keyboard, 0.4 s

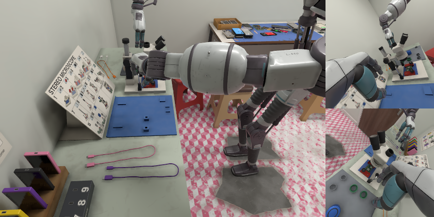R -145 456 1148, -18 96 23, 6 25 -97, 51, tips 21 22 153, 34 94 155, 9 94 155. L -99 453 738, -23 91 36, 48 42 -77, 47, tips 21 -24 153, 34 -92 155, 9 -92 154. Base. Camera 1478, 0 65 76, 100 1 0

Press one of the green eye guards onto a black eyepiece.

R> a16 f75 w10 k7 e14 l4
